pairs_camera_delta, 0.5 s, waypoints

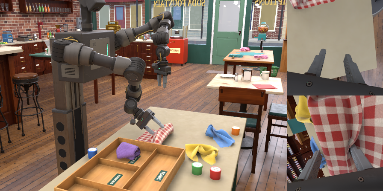R 83 194 1575, 75 64 -15, -53 73 43, 60. L 115 -66 1777, 0 96 27, -60 -22 77, 40. Base. Camera 657, 0 -96 -26

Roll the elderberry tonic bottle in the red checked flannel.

R: position x=-3 y=-15 z=-3 rotation rx=+0.3 ry=-0.2 rz=+0.4 grip=+21 | L: position x=+0 y=+0 z=+0 | base forward=+0 left=+0 turn_left=+0.0
